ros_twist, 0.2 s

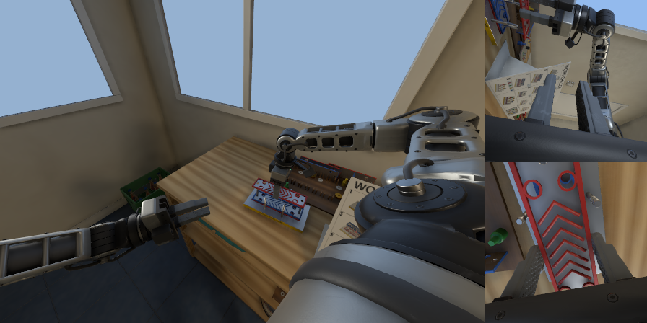R 332 -444 886, 1 0 -100, -31 95 0, 57. L 360 -157 1000, -32 -95 1, 0 1 100, 25. Base. Camera 105 -58 1327, 60 -54 -59, -67 -75 0

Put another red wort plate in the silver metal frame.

right_twist: {linear: {x: -0.002, y: -0.003, z: -0.035}, angular: {x: 0.00, y: 0.06, z: -0.04}}
right_gripper: {position: 0.047}
left_twist: {linear: {x: 0.000, y: 0.000, z: 0.000}, angular: {x: 0.00, y: 0.00, z: 0.00}}
left_gripper: {position: 0.025}
cmd_vel: {linear: {x: 0.000, y: 0.000}, angular: {z: 0.00}}
